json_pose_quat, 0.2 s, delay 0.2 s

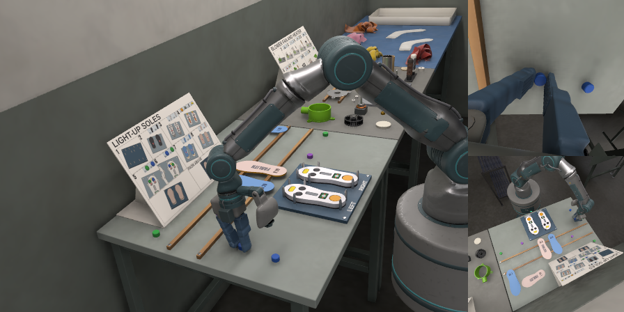R 412 435 815, -17 -2 -99, -98 -12 17, 20. Base. Camera -283 1122 1594, 63 -62 -46, -73 -67 -10
{"arm": {"position": [0.412, 0.435, 0.815], "rotation": [0.065, 0.748, -0.659, -0.055], "gripper": 0.020}, "base": [0.000, 0.000, 0.000]}

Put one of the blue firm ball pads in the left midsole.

{"arm": {"position": [0.412, 0.422, 0.862], "rotation": [0.064, 0.746, -0.660, -0.055], "gripper": 0.016}}
